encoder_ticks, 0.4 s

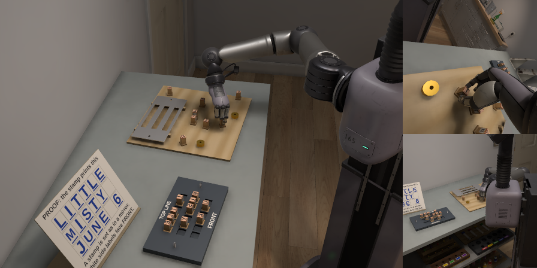R joints 96 134 72 97 -60 -86 -106, 139 -478 38, 0 0 -100, 44 90 0, 11, tips 13 23 104, 13 56 106, 6 37 62, -8 34 55. Torso joints 797. Base. Camera 1001 448 935, -51 -61 -61, -77 64 0
3141,3577,2870,3149,1371,1072,846,11,13,23,104,13,56,106,6,37,62,-8,34,55,797,0,0,2048

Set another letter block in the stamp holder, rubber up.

3141,3578,2870,3150,1371,1072,846,0,13,28,104,13,46,105,5,37,62,-8,34,55,797,0,0,2048
